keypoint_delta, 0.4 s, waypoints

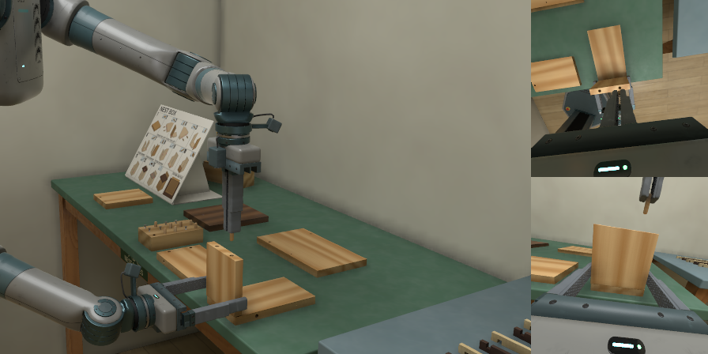R -68 553 1210, 84 0 54, 54 0 -84, 119. L -54 399 1184, 0 100 0, 54 0 -84, 6. Base. Camera 599, 1 25 97, 100 -3 0

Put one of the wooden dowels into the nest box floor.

R500501499505498493495498510 L500525501497500502503500493 B500500500
